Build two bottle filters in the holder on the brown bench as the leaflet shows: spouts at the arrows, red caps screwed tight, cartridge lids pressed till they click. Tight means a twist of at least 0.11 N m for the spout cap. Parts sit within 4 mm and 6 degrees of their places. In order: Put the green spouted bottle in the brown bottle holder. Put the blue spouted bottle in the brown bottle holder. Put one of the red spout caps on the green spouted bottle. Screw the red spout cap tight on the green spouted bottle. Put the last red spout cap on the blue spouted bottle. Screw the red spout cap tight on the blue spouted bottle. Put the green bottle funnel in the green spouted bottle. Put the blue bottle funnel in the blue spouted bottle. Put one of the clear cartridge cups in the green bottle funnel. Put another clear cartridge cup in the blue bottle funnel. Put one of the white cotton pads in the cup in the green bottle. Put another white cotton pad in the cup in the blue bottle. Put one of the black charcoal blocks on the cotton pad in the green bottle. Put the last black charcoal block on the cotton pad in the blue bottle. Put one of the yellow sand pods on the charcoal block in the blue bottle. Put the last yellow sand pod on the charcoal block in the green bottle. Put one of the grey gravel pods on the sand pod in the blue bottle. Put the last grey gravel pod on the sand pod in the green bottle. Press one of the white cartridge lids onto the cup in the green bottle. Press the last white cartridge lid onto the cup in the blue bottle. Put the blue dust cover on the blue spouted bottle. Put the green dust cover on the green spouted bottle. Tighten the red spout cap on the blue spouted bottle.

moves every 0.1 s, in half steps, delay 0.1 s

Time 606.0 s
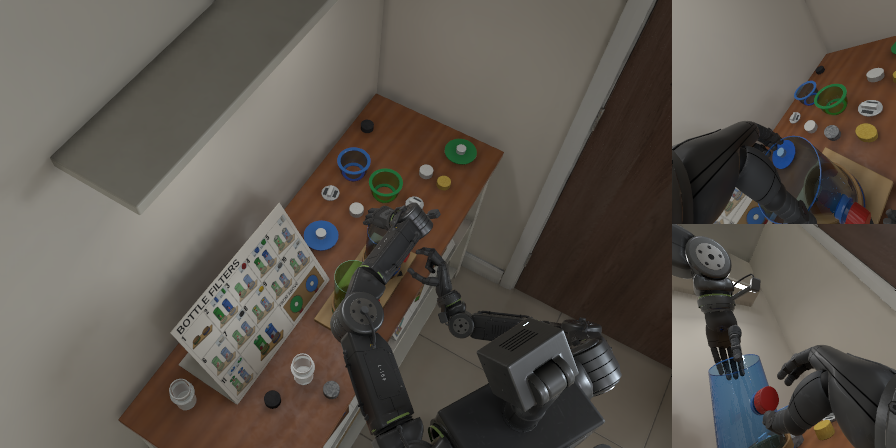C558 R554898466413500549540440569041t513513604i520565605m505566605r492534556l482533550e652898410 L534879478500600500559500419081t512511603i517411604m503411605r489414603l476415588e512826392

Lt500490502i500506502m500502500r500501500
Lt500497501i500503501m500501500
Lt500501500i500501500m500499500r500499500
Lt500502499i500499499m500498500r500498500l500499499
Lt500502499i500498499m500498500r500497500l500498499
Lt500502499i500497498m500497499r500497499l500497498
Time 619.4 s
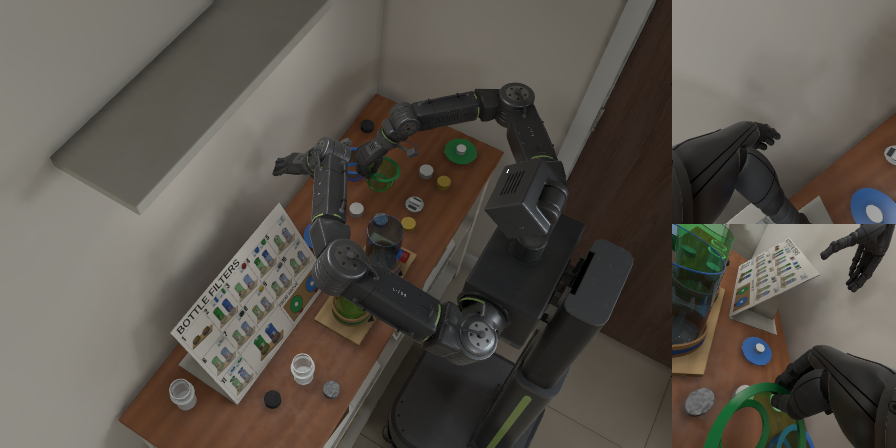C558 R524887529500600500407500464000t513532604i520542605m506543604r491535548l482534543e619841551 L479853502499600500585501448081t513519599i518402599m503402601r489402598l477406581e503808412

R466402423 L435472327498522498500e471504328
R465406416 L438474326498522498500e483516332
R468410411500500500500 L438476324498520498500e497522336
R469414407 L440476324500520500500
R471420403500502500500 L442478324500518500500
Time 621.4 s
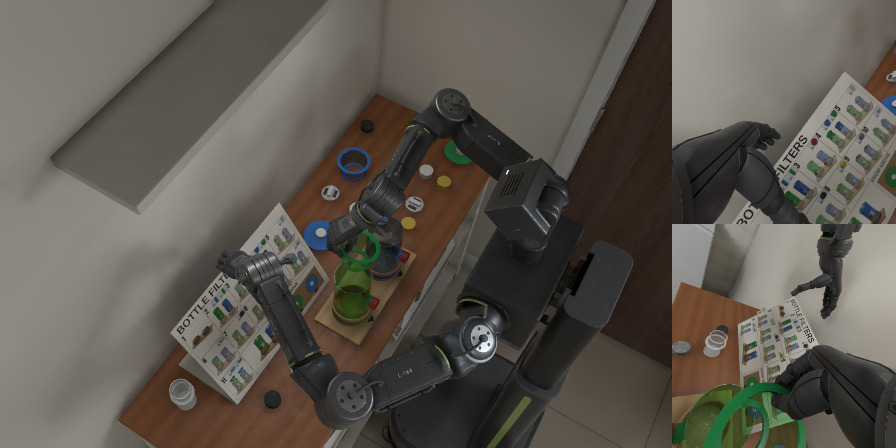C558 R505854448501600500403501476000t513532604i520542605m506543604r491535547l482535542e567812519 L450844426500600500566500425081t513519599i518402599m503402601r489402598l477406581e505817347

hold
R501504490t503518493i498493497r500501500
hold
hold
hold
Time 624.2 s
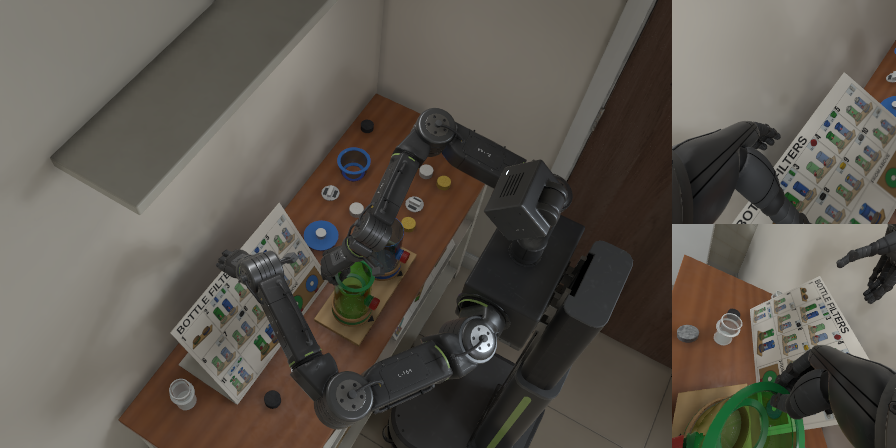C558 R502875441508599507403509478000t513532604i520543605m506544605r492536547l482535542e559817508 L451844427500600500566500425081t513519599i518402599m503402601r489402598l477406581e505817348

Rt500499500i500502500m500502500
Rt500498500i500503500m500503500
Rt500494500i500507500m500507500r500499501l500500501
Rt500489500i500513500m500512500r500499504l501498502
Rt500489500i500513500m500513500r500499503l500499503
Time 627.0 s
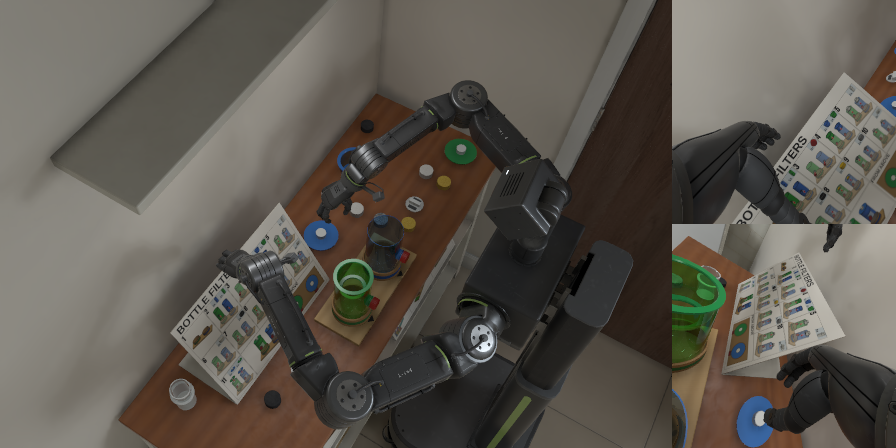C558 R502878492504600504407506464036t513515605i520564605m505563606r492534556l482533550e585827539 L451844427500600500566500425081t513519599i518402599m503402601r489402598l477406581e505817347

R514556672497490504500
R516556672497490504500e545546522
R516554672497490504500
R516552672499490504500
R517550668499490504500
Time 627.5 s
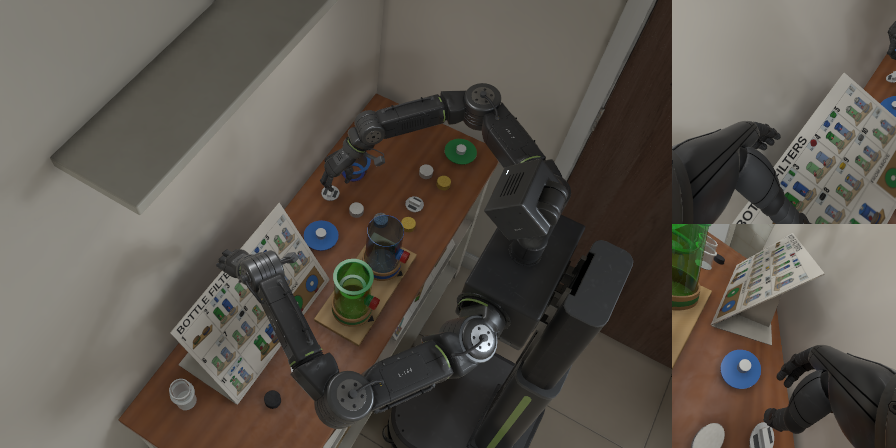C558 R503889525502600501409503458036t513515605i520564605m505563606r492534556l482533550e596837545 L451844427500600500566500425081t513519599i518402599m503402601r489402598l477406581e505818347

R517544650499492504500
R515538623499494504500
R511526580500496502500
hold
R504504515
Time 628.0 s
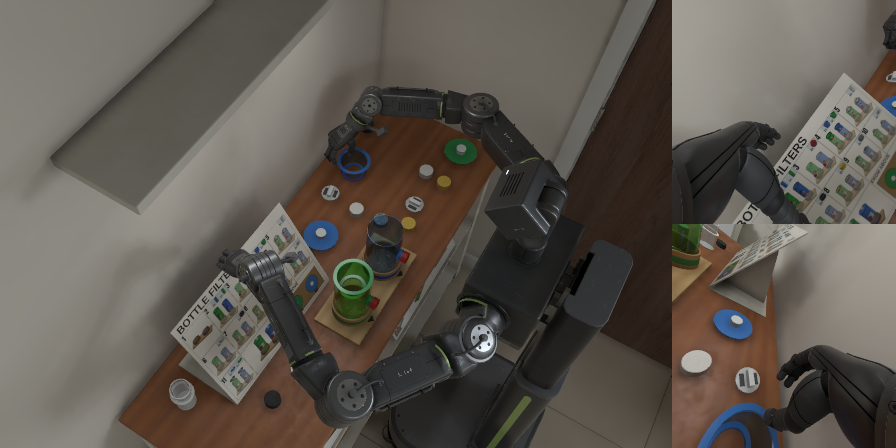C558 R506897553500600500411500454036t513515605i520564605m505563606r492534556l482533550e596845545 L451844427500600500566500425081t513519599i518402599m503402601r489402598l477406581e505818348

hold
hold
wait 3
R500498498
hold
hold
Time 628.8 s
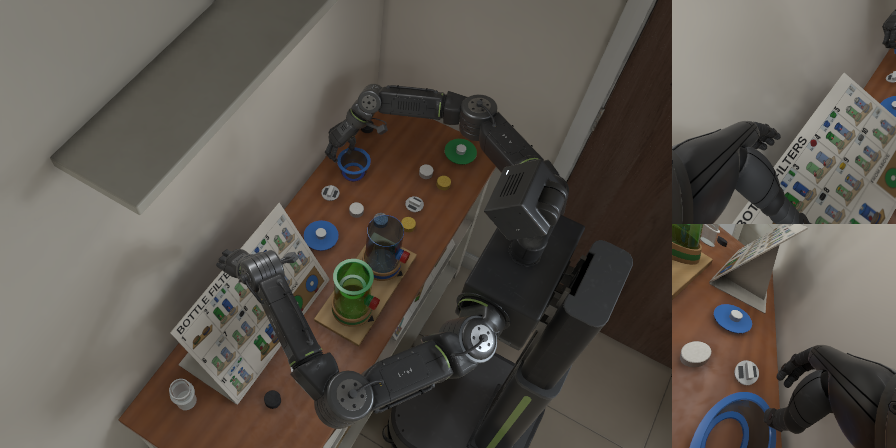C558 R506898555500600500412500453036t513515605i520564605m505563606r492534556l482533550e595846544 L451844427500600500566500425081t513519599i518402599m503402601r489402598l477406581e505818348

hold
R501506496
R499516496t500504500i500497500m500496500
R499530496t500503500i500499500m500498499
R501542496t500509499i499496500m500496499r500500499
R502548498t500502500i500496500m500498500r499500500e487520490
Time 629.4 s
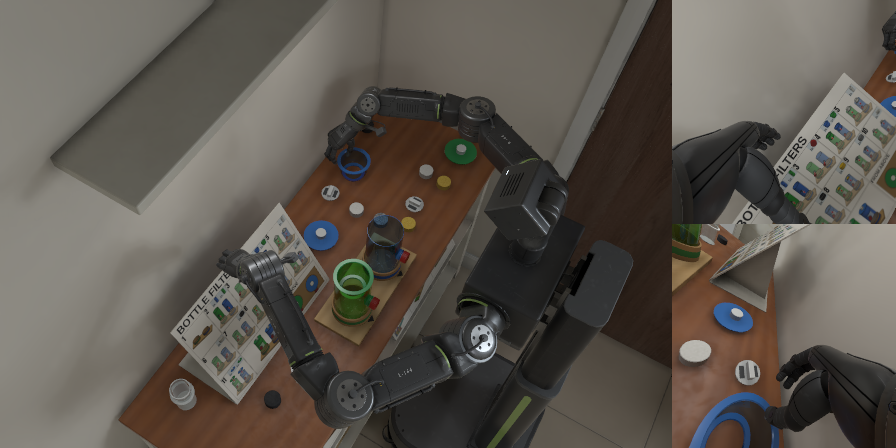C558 R505901554500600500412500453031t513518605i520562605m505561605r492534555l482533550e594847544 L451844427500600500566500425081t513519599i518402599m503402601r489402598l477406581e505818348

R504552499t500505499i500497500m500497500r500500499
R502548498t500499500m500499500r500500501
R502544498
R502534498
R502524500
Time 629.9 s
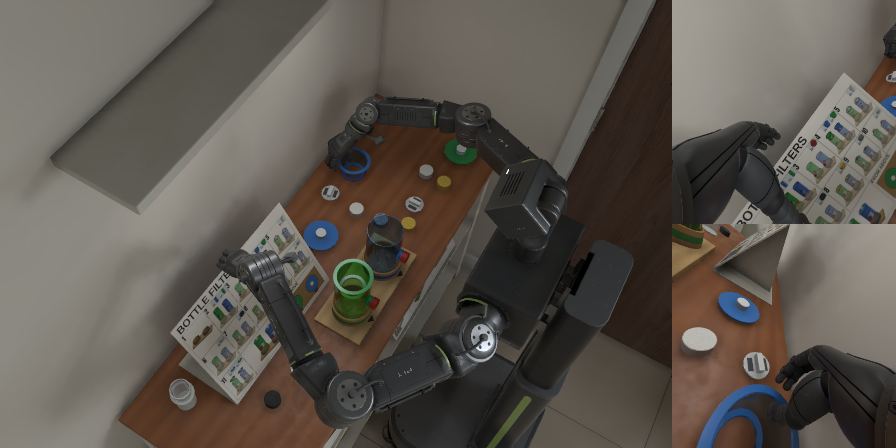C558 R505910554500600500412500453025t513521604i520559605m505558605r492534556l482533550e593851542 L451844427500600500566500425081t513519599i518402599m503402601r489402598l477406581e505817347

hold
hold
hold
Rt500501500i500497500m500498500
Rt500503500i500495500m500496500
Ri500495500m500496500
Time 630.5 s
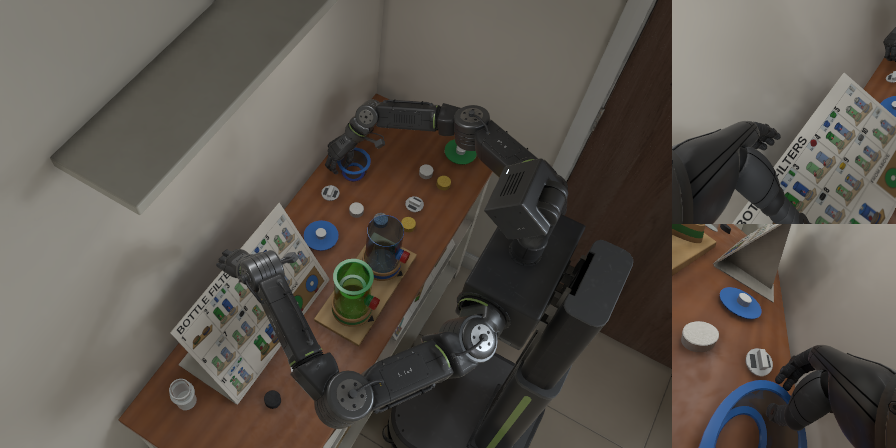C558 R505913554500600500412500453024t513521604i520557605m505557605r492534556l482533550e592853541 L451844427500600500566500425081t513519599i518402599m503402601r489402598l477406581e505817347

Rt500503500i500495500m500496500
Rt500503500i500495500m500496500
Rt500503500i500495500m500496500
Rt500503500i500495500m500495500
Rt500503500i500494500m500495500
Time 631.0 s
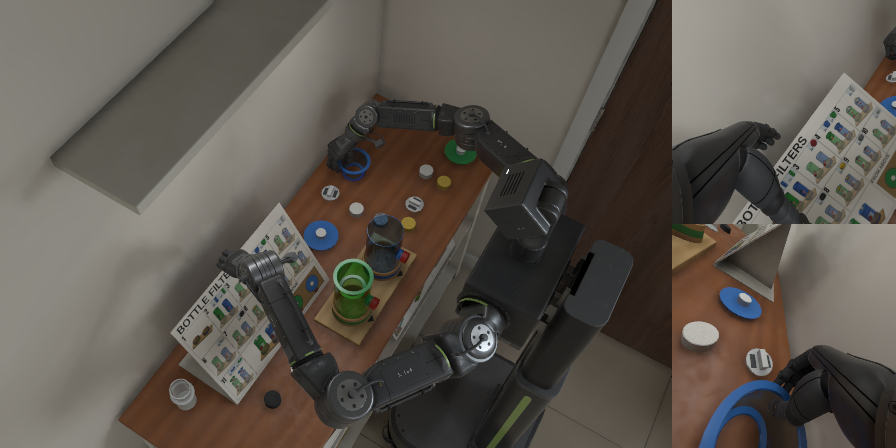C558 R505913554500600500412500453012t513526604i520550605m505551605r492534556l482533550e592853541 L451844427500600500566500425081t513519599i518402599m503402601r489402598l477406581e505817347

Rt500503500i500494500m500495500
Rt500503500i500494499m500495500
Rt500504500m500495500
Rt500502499i499498499m500499499
Rt501509497i498496498m500498498r500500498l500500499
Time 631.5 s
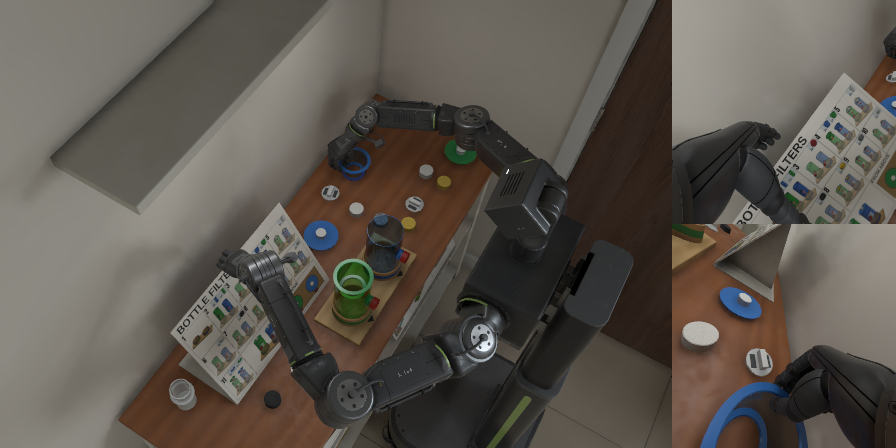C558 R505913554500600500412500453002t513529605i521543605m505543605r492534556l482533550e592853541 L451844427500600500566500425081t513519599i518402599m503402601r489402598l477406581e505817347

Rt502514495i497493497m500496497l501500498
R502496498t502516494i498491497m500495497r500500497
R502480498i498491497m499494497l501501498
R502462498i498490496r500500498l501500498
R504442499r500500498l500500498
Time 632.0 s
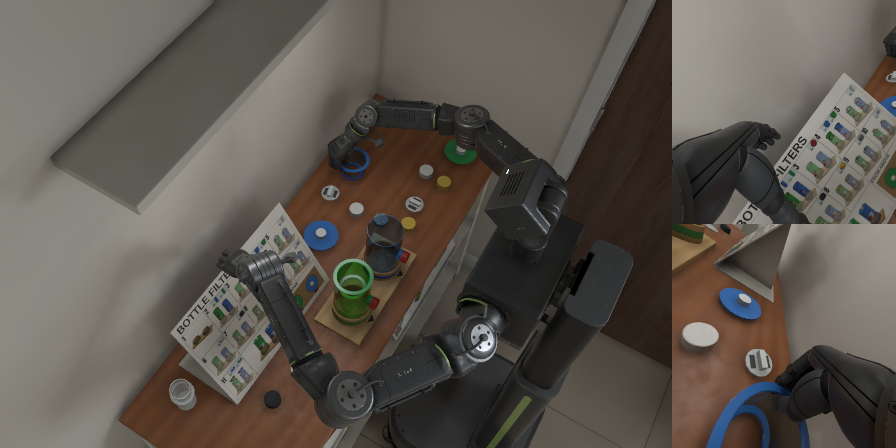C558 R505912554500600500412500453000t512532603i520542605m505542604r492534553l483533547e592852542 L451844427500600500566500425081t513519599i518402599m503402601r489402598l477406581e505817347

R504432499i497492497r500500498l500500498
R504434499
R502446498i497493497r500500498l500500498
R502466500
R502482500
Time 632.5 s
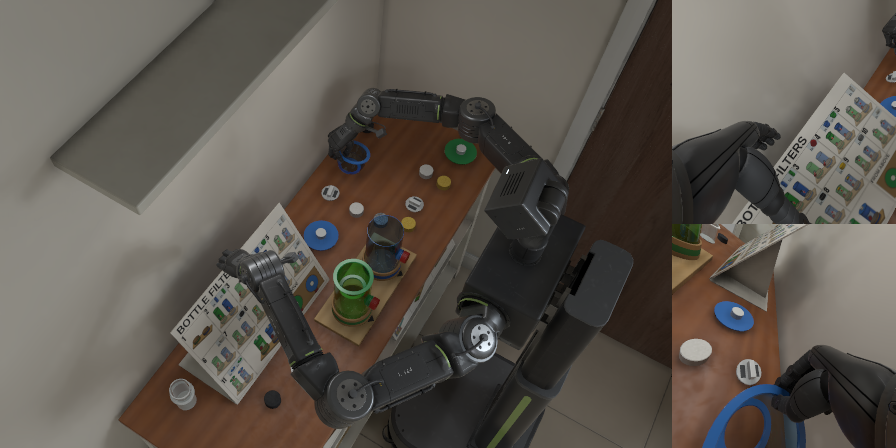C558 R505900554500600500411500453000t512532603i520541605m504542603r492534550l482533544e594847544 L451844427500600500566500425081t513519599i518402599m503402601r489402598l477406581e505817347

Rt503515494r500501498l500501499
hold
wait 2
R502498498 Lt500499500i500501501m500501500r500501500
Lt500497502i501504503m501503502r500519503l500504503
Rr500501499l500501500 Lt500494503i502507504m502506503r501551492l501528508
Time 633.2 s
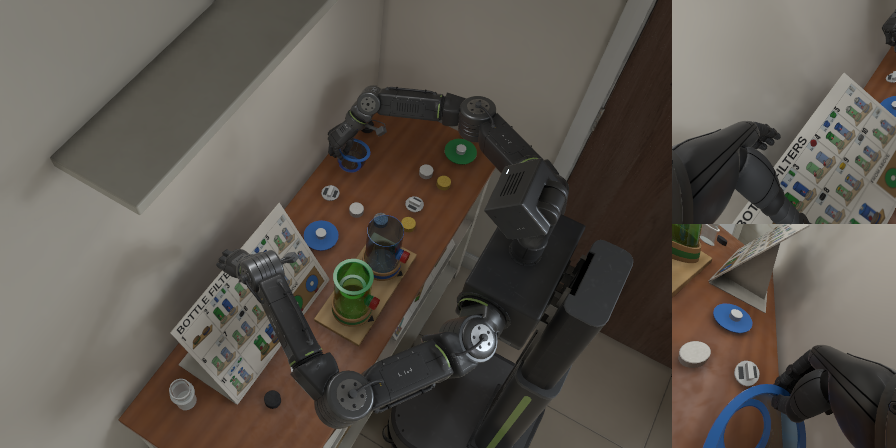C558 R505899554500600500412500453000t512532603i520541605m504542603r492534548l482534543e594846544 L451844427500600500566500425081t513519599i518403600m503402601r489402598l477406581e505817347

Lt500493504i502507504m502507504r502560468l505555493
Lt500494503m501506503r502541459l505554468
Lr501514467l503531463
Lr501502486l501507475
hold
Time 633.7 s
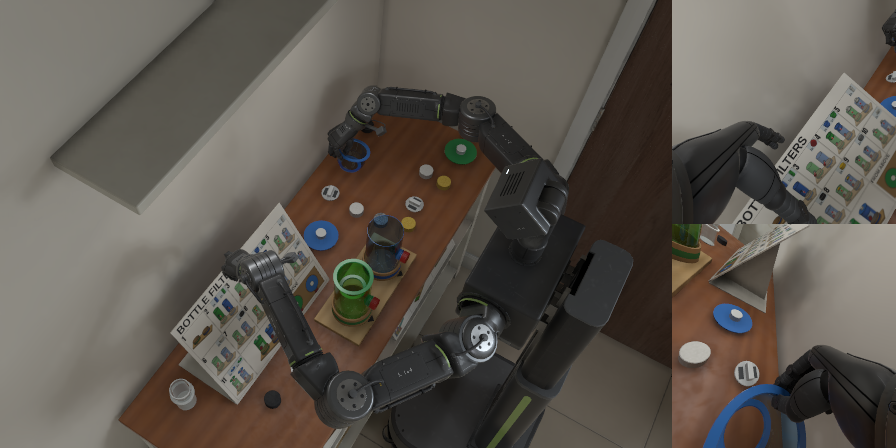C558 R505899554500600500412500453000t512532603i520541605m504542603r492535547l482535543e594846544 L451844427500600500566500425081t513512603i520410604m505410605r491466565l481466567e505817347

R503496496 L501498496t500497501i500506501m500503500r500500498l501499496
R506480483e507484505 L487502476500492500500t500495501i500508501m500505500
R511460465e523472511 L469506449500482500500i500507501m500505500r500500499
R516436442e534460517 L447514416500474500500t500495500i500504500m500505500
R521422422e538458517 L433522390500470500500t500495500m500505500
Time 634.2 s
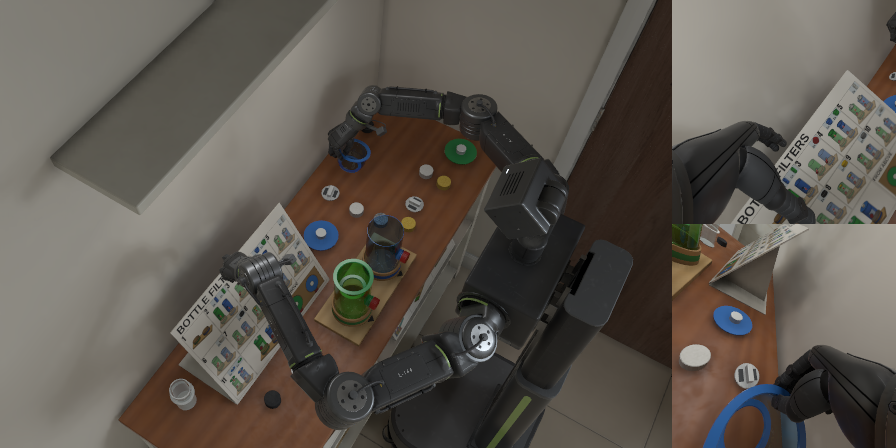C558 R505897553500600500412500453000t512532603i520541605m504542603r492535547l482535543e596845545 L449844425500600500568500427077t513506604i520418605m505415605r491466556l482467550e505818346

R523416410e536456515 L425528372500470500500t500496501i500502500m500502500r500500499
R524414402498500500500e531456512 L422534366500472500500t500490501i500505500m500505500r500500498l500500499
R524418398e527454508 L420540366500474502500t500499500i500501500m500502500r500501500l500501500
R527420397t504515494m500494497r499501500 L419550370498476502500i500499500r500500501
R527422395 L418566381498478502500r500500501l500500501
